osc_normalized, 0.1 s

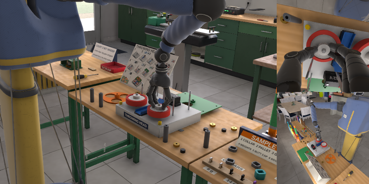R 470 -362 890, 0 0 -100, -19 98 0, 29, tips 0 -26 176, 15 26 177, -15 26 178. Base. Camera -515 -1518 1548, 55 75 -36, 81 -58 3

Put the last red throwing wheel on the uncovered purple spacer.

[0.000, 0.000, 0.000, 0.000, 0.000, 0.000, 0.79, 0.000, -0.134, 0.056, 0.000, 0.106, 0.037, 0.000, 0.110, 0.038, 0.000, 0.000, 0.000]
